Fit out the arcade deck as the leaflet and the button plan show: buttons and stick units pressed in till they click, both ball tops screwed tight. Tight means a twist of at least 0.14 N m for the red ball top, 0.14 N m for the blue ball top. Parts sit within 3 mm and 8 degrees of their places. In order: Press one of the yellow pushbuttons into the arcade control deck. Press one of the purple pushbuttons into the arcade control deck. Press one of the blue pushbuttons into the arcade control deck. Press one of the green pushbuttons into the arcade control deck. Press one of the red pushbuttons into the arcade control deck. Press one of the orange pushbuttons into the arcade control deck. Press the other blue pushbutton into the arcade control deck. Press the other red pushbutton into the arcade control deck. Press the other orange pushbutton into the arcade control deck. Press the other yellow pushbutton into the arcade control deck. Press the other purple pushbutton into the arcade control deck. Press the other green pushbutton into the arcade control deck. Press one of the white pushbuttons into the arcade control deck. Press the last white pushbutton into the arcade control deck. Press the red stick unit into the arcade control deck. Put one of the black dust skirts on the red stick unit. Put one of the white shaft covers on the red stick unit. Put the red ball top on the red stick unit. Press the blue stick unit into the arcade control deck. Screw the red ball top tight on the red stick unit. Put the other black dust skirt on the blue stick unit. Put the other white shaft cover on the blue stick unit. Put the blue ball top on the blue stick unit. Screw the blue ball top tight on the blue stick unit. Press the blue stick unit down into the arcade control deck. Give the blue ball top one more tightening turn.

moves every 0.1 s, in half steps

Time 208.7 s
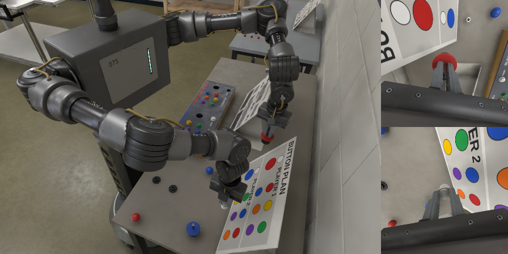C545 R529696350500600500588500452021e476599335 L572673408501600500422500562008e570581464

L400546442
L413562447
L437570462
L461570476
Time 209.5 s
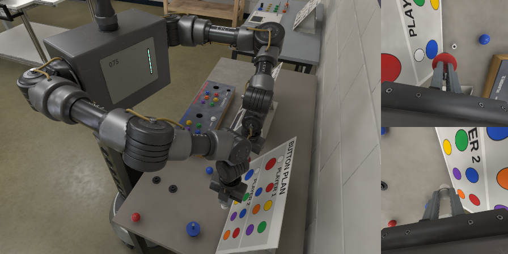C545 R529696350500600500588500452021e476599334 L552693396500600500422500562008e566595448

hold
hold
hold
hold
B496500497
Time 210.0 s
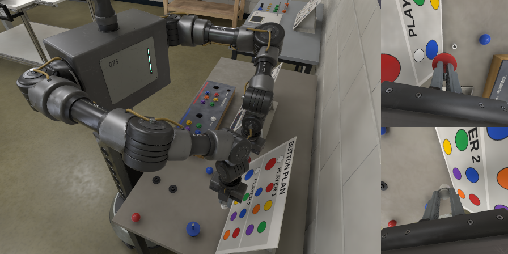C545 R529696350500600500588500452021e476599334 L552693396500600500422500562008e566595448

B488500492
B479500486
B471500480
R493494503 B463501474
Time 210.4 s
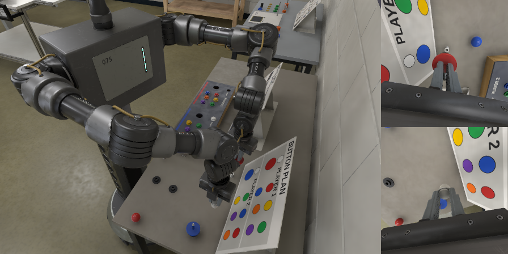C545 R517697351500600500585500448021e466599338 L543694397500600500424500566008e560595448

R494496501 L494496501 B455501469
B448502466
B442502462
B438502458
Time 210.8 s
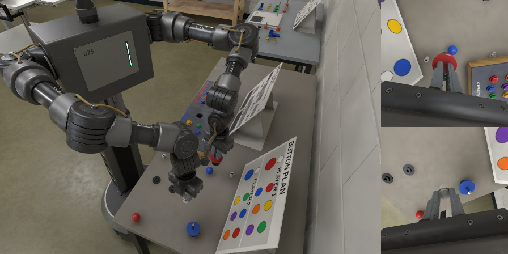C545 R491697356500600500580500439021e440599348 L521694399500600500432500573008e545595448

R497496503 L497496503 B433503455
B429503452
B426503451
B425503451
